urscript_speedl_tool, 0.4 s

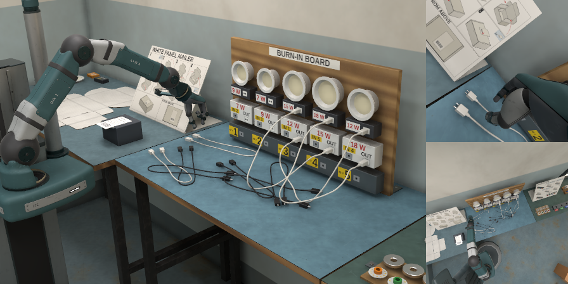R -91 728 1980, 10 99 -4, 70 -4 71, 15, tips 15 26 124, 16 68 125, 6 44 74. Base. Camera 802, -2 38 93, 100 5 0

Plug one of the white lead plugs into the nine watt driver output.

speedl(in_tool([0.099, 0.040, 0.031, 0.02, -0.22, -0.47]), a=5)
rq_move(216)
set_thumb([0.000, 0.000, 0.000])
set_index([0.000, 0.000, 0.000])
set_middle([0.000, 0.000, 0.000])
set_base([0.000, 0.000, 0.000])
